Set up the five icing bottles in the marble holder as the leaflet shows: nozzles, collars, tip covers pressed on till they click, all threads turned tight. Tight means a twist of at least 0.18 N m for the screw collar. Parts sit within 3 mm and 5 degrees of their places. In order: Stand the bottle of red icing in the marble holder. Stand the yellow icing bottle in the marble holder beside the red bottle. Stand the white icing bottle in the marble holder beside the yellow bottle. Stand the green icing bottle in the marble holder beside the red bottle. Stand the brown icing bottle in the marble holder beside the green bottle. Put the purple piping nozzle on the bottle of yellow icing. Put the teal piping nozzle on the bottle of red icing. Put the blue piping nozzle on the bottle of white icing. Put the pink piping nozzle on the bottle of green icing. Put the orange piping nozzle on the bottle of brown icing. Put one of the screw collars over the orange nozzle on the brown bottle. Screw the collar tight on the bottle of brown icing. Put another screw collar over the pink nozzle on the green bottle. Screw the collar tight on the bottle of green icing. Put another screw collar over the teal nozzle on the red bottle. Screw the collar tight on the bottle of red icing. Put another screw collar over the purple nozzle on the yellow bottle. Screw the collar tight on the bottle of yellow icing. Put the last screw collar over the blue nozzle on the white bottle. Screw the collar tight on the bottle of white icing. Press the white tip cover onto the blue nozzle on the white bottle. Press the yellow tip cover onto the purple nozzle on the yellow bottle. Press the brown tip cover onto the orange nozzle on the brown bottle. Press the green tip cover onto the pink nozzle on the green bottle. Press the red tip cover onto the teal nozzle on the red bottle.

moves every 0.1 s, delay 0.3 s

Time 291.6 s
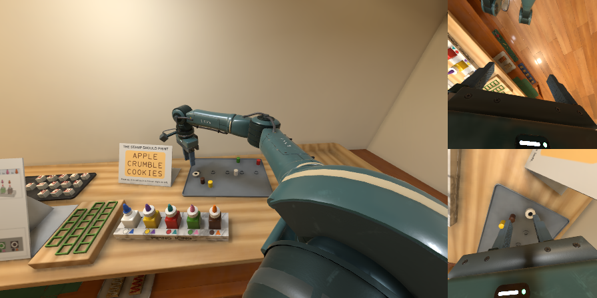C532 R462604387501600500435500576043e527549351 L420563246500600500434500425110e384521181 E452531

R500512501
hold
hold
hold
R500506500
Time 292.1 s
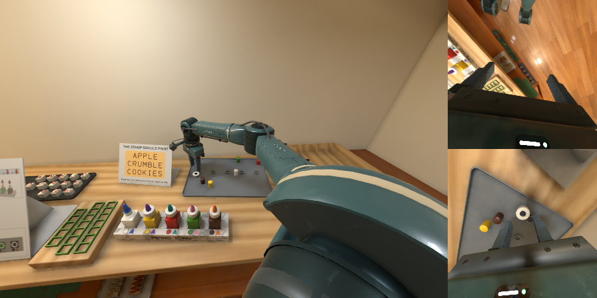C532 R465617394501600501433500574043e525554351 L420563246500600500434500425110e384521181 E452531

R499514500
R499520499
R499521500
R500517500
R500512500
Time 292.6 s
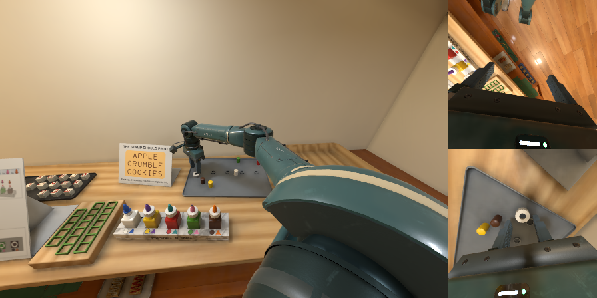C532 R465621394501600501433500574043e525556351 L420563246500600500434500425110e384521181 E452531

R500507500
R500504500
hold
hold
hold
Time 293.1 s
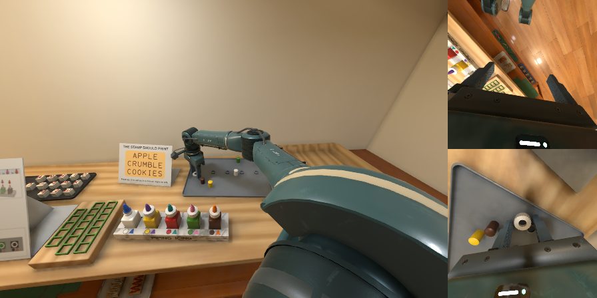C532 R465628394501600501433500574043e523559350 L420563246500600500434500425110e384521181 E452531

R500500500500500500460
R500500500500500500460
R500500500500500500460
R500500500500500500466
hold
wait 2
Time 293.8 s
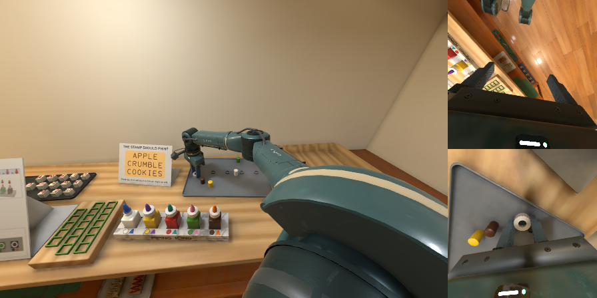C532 R465628394501600501433500574032e523559350 L420563246500600500434500425110e384521181 E452531

hold
R500488499
R499476498500498500500
R496462494500495500500
R492455488500491500500e505478503
R486452478500483500500
R481456469500476500500
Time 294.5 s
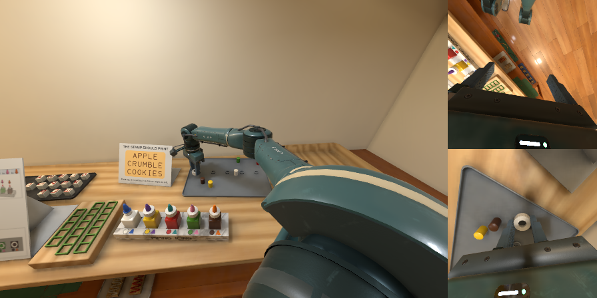C532 R464622393501600501431500573032e524557350 L420563246500600500434500425110e384521181 E452531

R476466462499471500500
R474476458499469499500
R474485458500469499500
R473486458500468500500
R474480459499469500500
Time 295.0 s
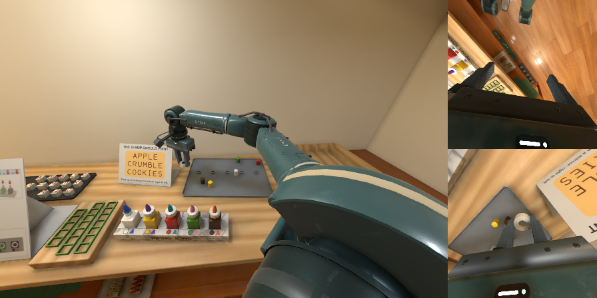C532 R455600378500600501409500540032e525548351 L420563246500600500434500425110e384521182 E452531

R475473460499470500500
R476476461500471500500
R476484462500471500500
R475494460499470500500
R474501458499469500500
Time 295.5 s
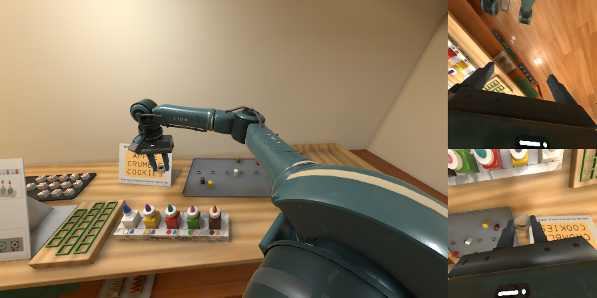C532 R441589356500600501401501484032e516544350 L420563246500600500434500425110e384521182 E452531

R474506459500469500500
R476509463500472500500
R481512471500478500500
R486513478500484500500
R493515488500491501500
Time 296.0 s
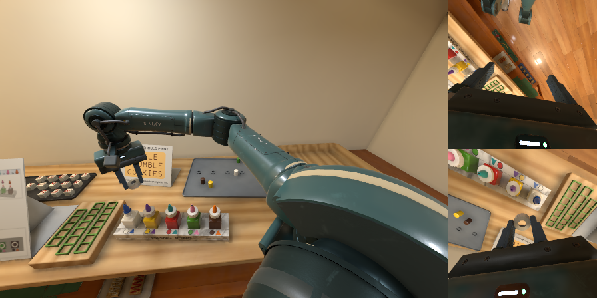C532 R428588335501600501425501433032e502542345 L420563246500600500434500425110e384521182 E452531

R497516495500496501500
R500511500
R500504500
hold
hold
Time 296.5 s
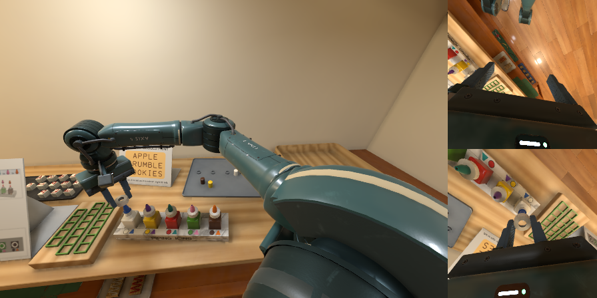C532 R422595327500600501441501419032e495546341 L420563246500600500434500425110e384521182 E452531

hold
R500501501
R500503501
R500505500
R500505500
R500506500
R500506500
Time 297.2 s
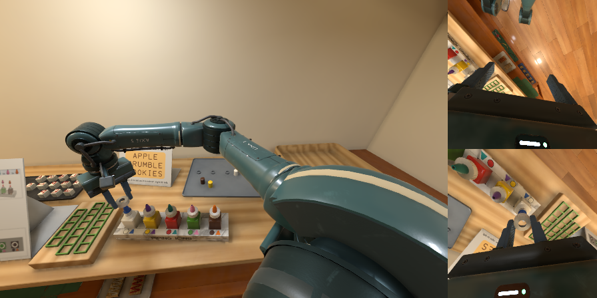C532 R422597327500600501441501419032e495546341 L420563246500600500434500425110e384521181 E452531

R501506500
R500505500
R500505500
R500506500
R500506500
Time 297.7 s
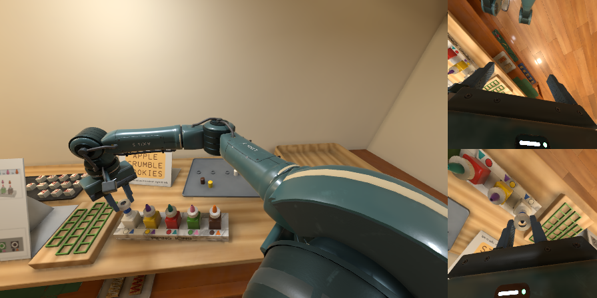C532 R423599327500600501441501419032e495548342 L420563246500600500434500425110e384521181 E452531

R500506500
R500506500
R500506500
R500506500
R500505500
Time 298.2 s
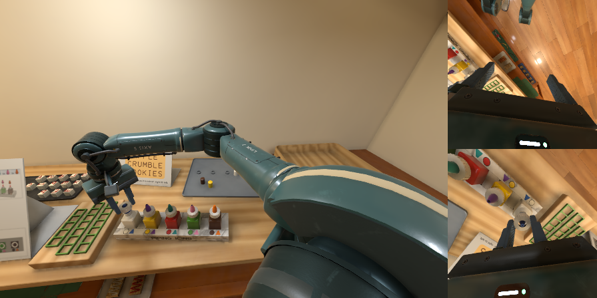C532 R423603327500600501441501419032e495549341 L420563246500600500434500425110e384521181 E452531

R500505500
R500505500
hold
hold
R500502500500522500500
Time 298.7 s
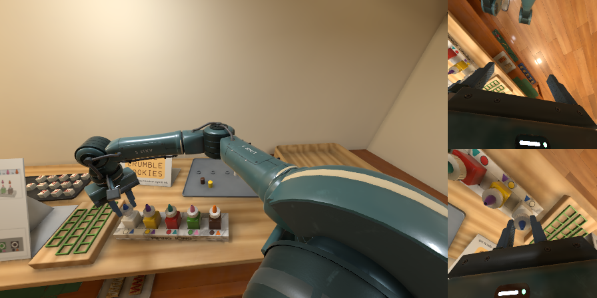C532 R423606327500600501441501419032e496551341 L420563246500600500434500425110e384521181 E452531

R500502500500544500500e499497500
R500502500500553500500
R500502500500554500500
R500502500500554500500
R500502500500553500500
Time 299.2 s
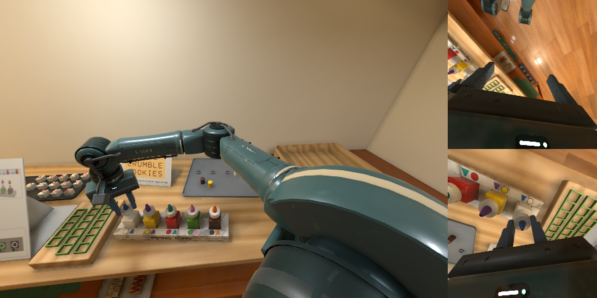C532 R423606327500600501414501449032e495550341 L420563246500600500434500425110e384521182 E452531

R500502500500554500500
R500502500500554500500
R500502500500554500500
R500502500500553500500
R500502500500554500500
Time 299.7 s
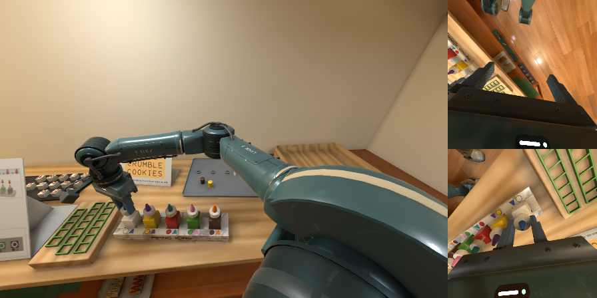C532 R423606327500600501410500543032e495551341 L420563246500600500434500425110e384521182 E452531

R500502500500554500500
R500502500500554500500
R500502500500554500500
R500502500500554500500
R500502500500554500500
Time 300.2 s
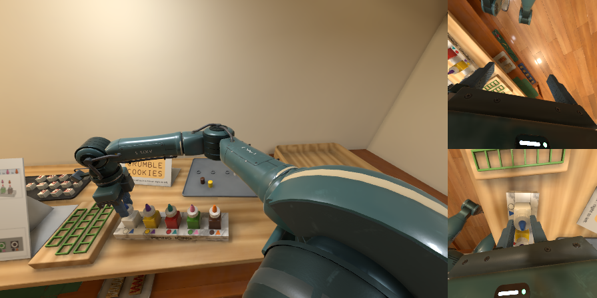C532 R423606327501600501485499599032e495552341 L420563246500600500434500425110e384521182 E452531

R500502500500554500500
R500502500500554500500
R500502500500554500500
R500502500500554500500
R500502500500554500500
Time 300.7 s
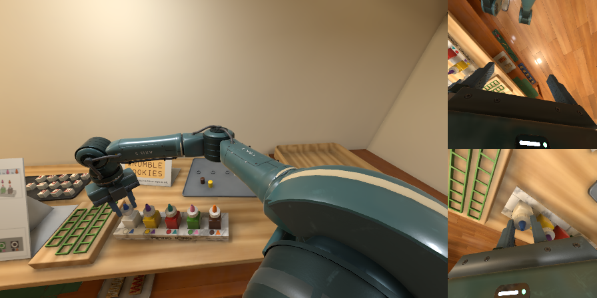C532 R423606327501600501574499567032e495553341 L420563246500600500434500425110e384521182 E452531

R500502500500554500500
R500502500500554500500
R500502500500554500500
R500502500500554500500
R500502500500550500500
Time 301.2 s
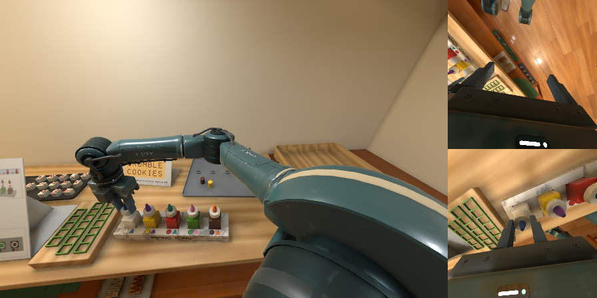C532 R423606327501600501597500475032e495555341 L420563246500600500434500425110e384521182 E452531

R500502500500532500500
hold
hold
hold
R500500500
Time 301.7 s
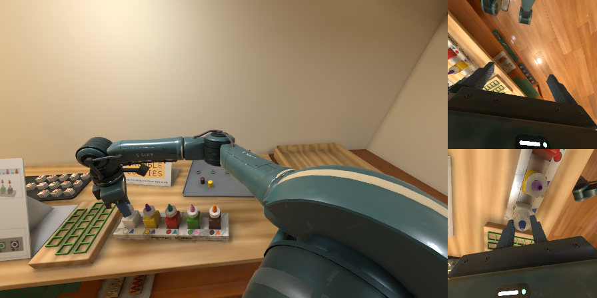C532 R423606327500600501552500415032e495556341 L420563246500600500434500425110e384521182 E452531

hold
hold
hold
R500500500500500500510
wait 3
R500501500500492500500
R500501500500471500500
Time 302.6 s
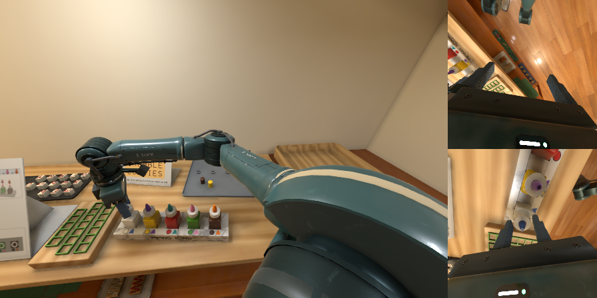C532 R423606327500600501552500415042e495556341 L420563246500600500434500425110e384521181 E452531

R500502500500453500500
R500501500500445500500
R500500500500444500500
R500500500500444500500
R500500500500444500500
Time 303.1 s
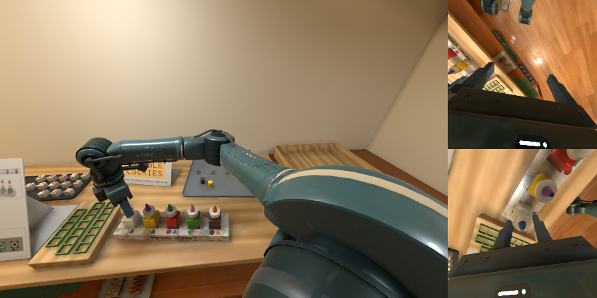C532 R423606327500600501574500432042e495556341 L420563246500600500434500425110e384521181 E452531

R499500500500444500500
R499500500500444501500
R500500500500444500500
R501500500500445500500
R500500499500445500500
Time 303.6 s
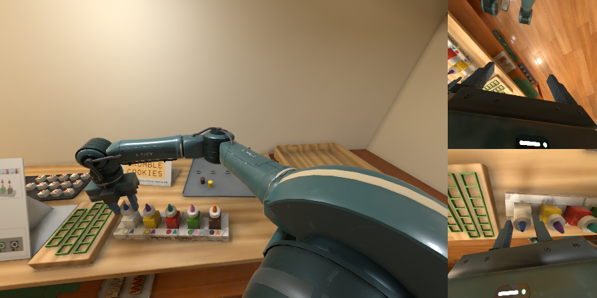C532 R423607327501600501592499538042e495554341 L420563246500600500434500425110e384521181 E452531

R500500500500444500500
R500500500500444500500
R500500500500445500500
R500500500500444500500
R500500500500444500500
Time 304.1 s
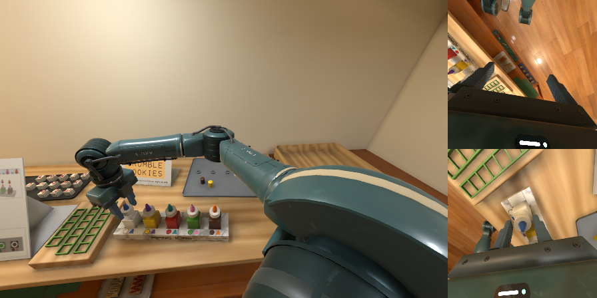C532 R423607327501600501514499599042e495553341 L420563246500600500434500425110e384521181 E452531

R500500500500445500500
R500500500499445500500
R500500500499444500500
R500501500500444500500
R500501500500444500500
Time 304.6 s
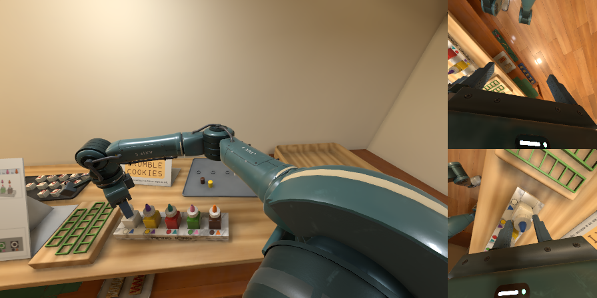C532 R423607327500600501423499563042e495552341 L420563246500600500434500425110e384521181 E452531

R500500500500445500500
R500500500500444500500
R500500500500444500500
R500500500500444500500
R500500500500445500500
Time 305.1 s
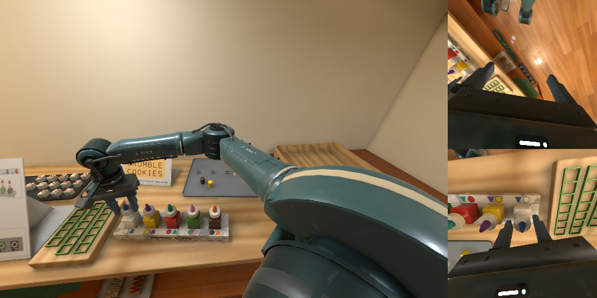C532 R423607327500600501406501467042e495551341 L420563246500600500434500425110e384521181 E452531

R500500500500445500500
R500500500500453500500
R500500500500474500500
hold
R500500500500499500500
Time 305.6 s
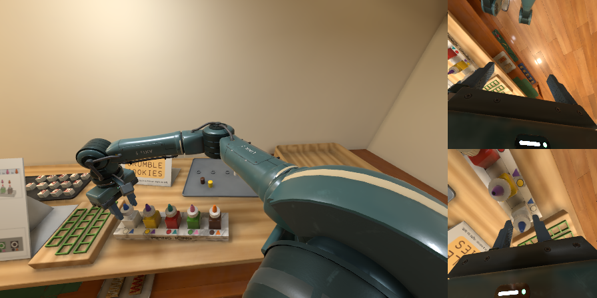C532 R423607327500600501481501402042e495550341 L420563246500600500434500425110e384521181 E452531

R500500500500500500460
R500500500500500500460
R500500500500500500460
R500500500500500500467
hold
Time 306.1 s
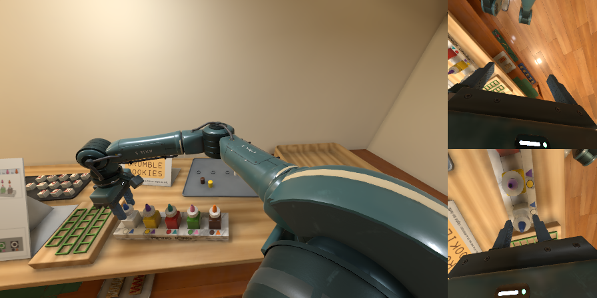C532 R423607327500600501504501400042e495550341 L420563246500600500434500425110e384521181 E452531

hold
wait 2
R500500500500523500500
R500500500500546500500
R500500500500556500500
R500500500500556500500
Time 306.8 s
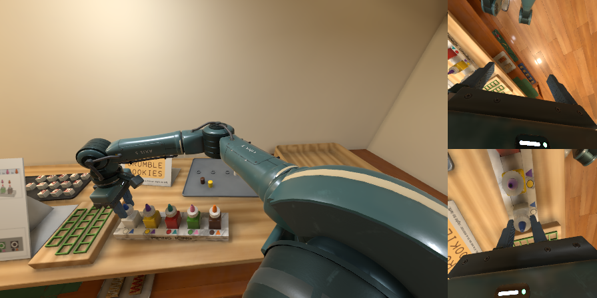C532 R423607327500600501501501400032e495550341 L420563246500600500434500425110e384521181 E452531

R500500500500556500500
R500500500500556500500
R500500500500556500500
R500500500500556500500
R500500499500556500500
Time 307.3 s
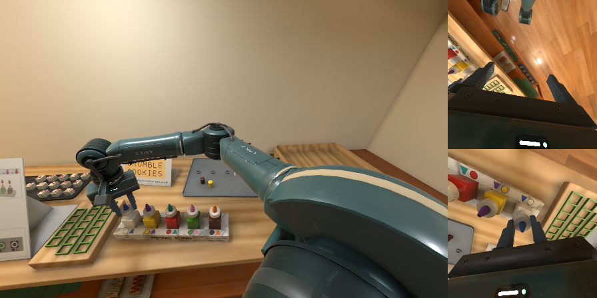C532 R423607327500600501421501439032e495551341 L420563246500600500434500425110e384521181 E452531

R500500499500556500500
R500500499500556500500
R500500499499556500500e500499500
R500500499499556500500
R500500499499555500500
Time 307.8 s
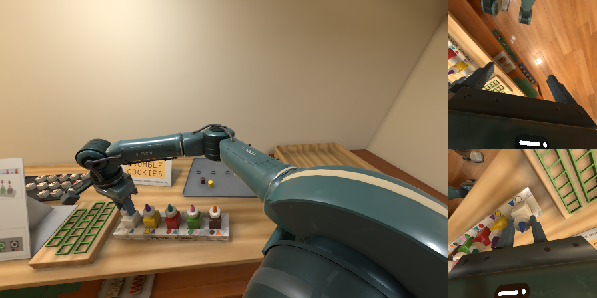C532 R422607327500600502411500546032e495552341 L420563246500600500434500425110e384521181 E452531

R500500499499556500500
R500500499500556500500
R500500499500556500500
R500500499499556500500
R500500499499556500500
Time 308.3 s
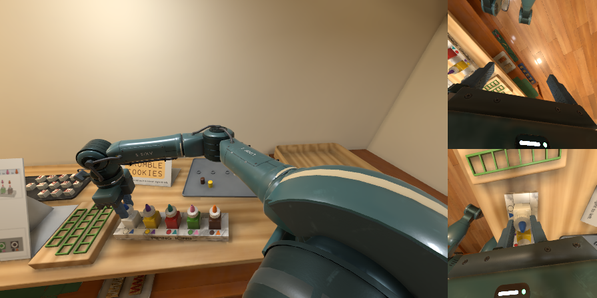C532 R423607327501600501494499600032e495553341 L420563246500600500434500425110e384521181 E452531

R500500500500556500500
R500500499500556500500
R500500500500556500500
R500500500500555500500
R500500500500556500500
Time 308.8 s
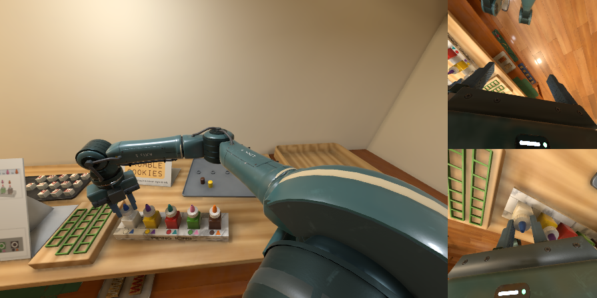C532 R423608327501600501583499556032e495554341 L420563246500600500434500425110e384521181 E452531

R500500500500556500500
R500500500500557500500
R500500500500556500500
R500500500500552500500
R500500500500533500500
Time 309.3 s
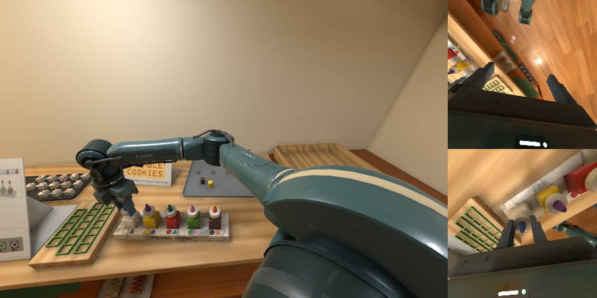C532 R422608327501600501591500458032e495556340 L420563246500600500434500425110e384521181 E452531

R500500500500513500500
hold
hold
R501500500500499500510
hold
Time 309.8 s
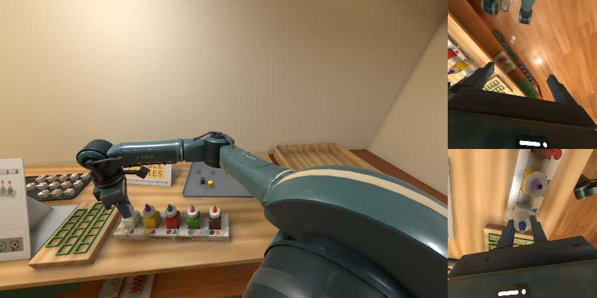C532 R422608327501600501551500414032e495558340 L420563246500600500434500425110e384521181 E452531

hold
hold
R500500500500497500500
R500500500500478500500
R500500500500456500500
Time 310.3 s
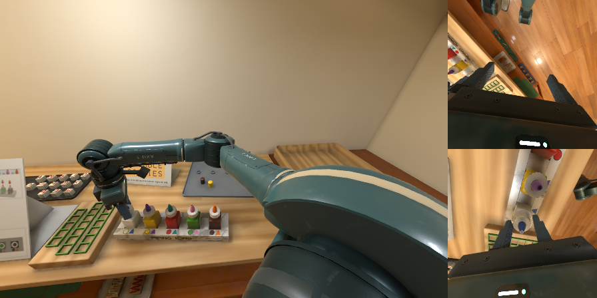C532 R423608327500600501551500414042e495558340 L420563246500600500434500425110e384521181 E452531

R500500500500446500500
R499500500500444500500
R499500500500444500500
R500500499500444500500
R500500500500443500500
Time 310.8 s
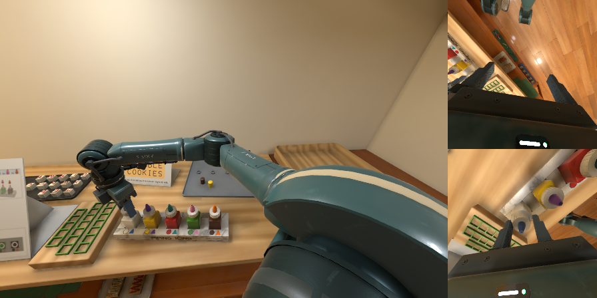C532 R423608327501600501592500461042e495557341 L420563246500600500434500425110e384521181 E452531

R500500500500444500500
R500500500500445500500
R500500500500444500500
R500500500500443500500
R500500500500444500500
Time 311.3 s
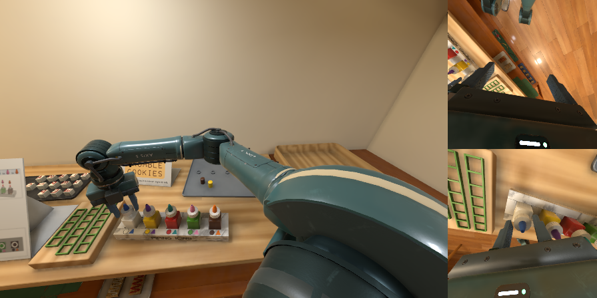C532 R423608327501600501586499551042e495555341 L420563246500600500434500425110e384521181 E452531

R500500500499444500500
R500500500499444500500
R500500500500445500500
R500500500500445500500
R500500500500444500500
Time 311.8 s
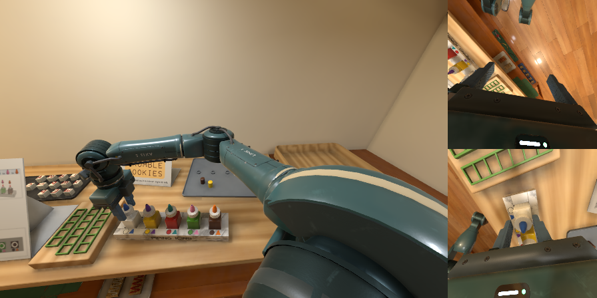C532 R423608326501600501490499599042e495553341 L420563246500600500434500425110e384521182 E452531

R500499500500444500500
R500499500500444500500
R500500500500444500500
R500501500500444500500
R500500500500444500500
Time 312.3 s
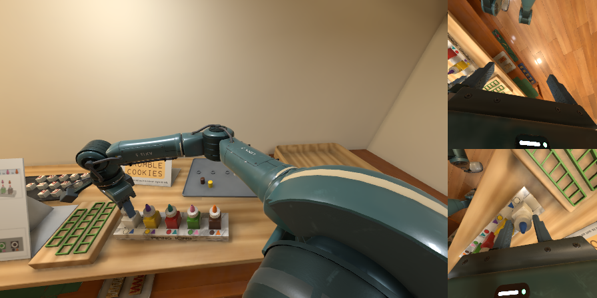C532 R423608327501600501410500543042e495552341 L420563246500600500434500425110e384521181 E452531

R500500500500444500500
R500500500500444499500
R500500500500444499500
R500500500500444500500
R500500500500444500500
